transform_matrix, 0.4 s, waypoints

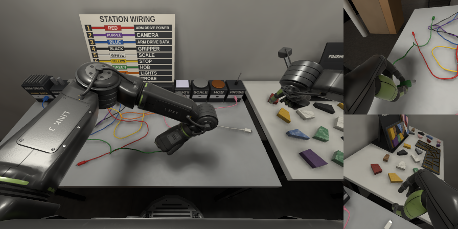R 479 -424 1022, 34 3 -94, 9 -100 0, 16, tips 15 25 124, 15 68 125, 6 44 74, -10 40 66, -21 39 59. L 356 37 919, 33 24 -91, 60 -80 1, 2, tips 15 -34 124, 16 -56 125, 7 -45 63, -10 -42 56, -22 -42 51. Base. Head 0 51. Camera 100 -3 1412, 62 0 -78, 0 -100 0
right matrix: 0.936 0.086 0.341 0.479 0.079 -0.996 0.033 -0.424 0.343 -0.004 -0.939 1.022; gripper: 0.016; thumb: 0.015 0.025 0.124; index: 0.015 0.068 0.125; middle: 0.006 0.044 0.074; ring: -0.010 0.040 0.066; little: -0.021 0.039 0.059
left matrix: 0.727 0.601 0.332 0.356 0.550 -0.799 0.243 0.037 0.411 0.006 -0.912 0.919; gripper: 0.002; thumb: 0.015 -0.034 0.124; index: 0.016 -0.056 0.125; middle: 0.007 -0.045 0.063; ring: -0.010 -0.042 0.056; little: -0.022 -0.042 0.051
base: 0.000 0.000 0.000
head: 0.002 0.897

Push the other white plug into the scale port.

right matrix: 0.935 0.086 0.343 0.479 0.080 -0.996 0.032 -0.424 0.345 -0.003 -0.939 1.024; gripper: 0.015; thumb: 0.014 0.026 0.124; middle: 0.006 0.043 0.074; ring: -0.010 0.041 0.066
left matrix: 0.888 0.185 0.422 0.369 0.193 -0.981 0.023 -0.010 0.418 0.061 -0.906 0.901; gripper: 0.000; thumb: 0.017 -0.051 0.118; index: 0.019 -0.040 0.119
